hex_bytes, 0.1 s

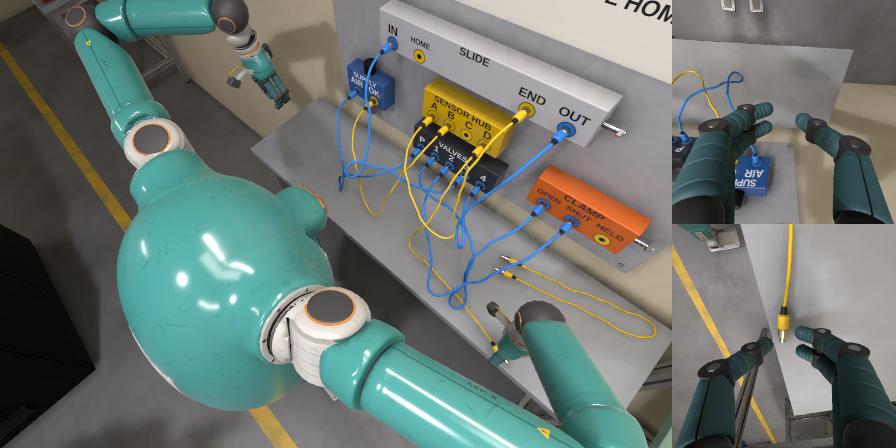R 262 862 145, 4 100 -1, 82 -3 57, 24, tips 0 -21 145, 12 20 146, -12 21 147. L -238 615 733, 10 99 9, -68 0 73, 25, tips 0 22 145, 12 -20 146, -12 -21 146. Base. Camera 1675, -11 86 49, 99 13 0

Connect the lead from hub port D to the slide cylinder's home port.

8017FD806800800800CE6800800800800800800800800800800800800800800800CD8800800800800800800800800800800800800
